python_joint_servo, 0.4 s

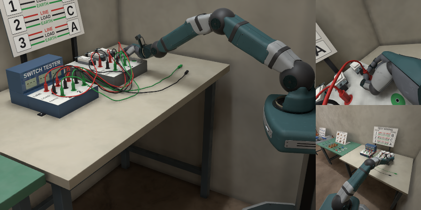R joints 35 59 66 -16 75, 776 -450 65, 91 8 -40, 9 -100 1, 2, tips 21 33 107, 19 54 109, 7 45 63. Torso joints 477. Base. Camera 373 1338 667, 11 -90 -43, -99 -12 -1
arm.servo_j([0.604, 1.026, 1.151, -0.286, 1.309])
arm.gripper.move(0.002)
arm.move_thumb(0.021, 0.033, 0.107)
arm.move_index(0.019, 0.054, 0.109)
arm.move_middle(0.007, 0.045, 0.063)
torso.move(0.477)
base.move(0.000, 0.000, 0.000)

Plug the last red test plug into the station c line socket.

arm.servo_j([0.604, 1.017, 1.152, -0.265, 1.309])
arm.gripper.move(0.006)
arm.move_thumb(0.021, 0.029, 0.107)
arm.move_index(0.019, 0.057, 0.109)
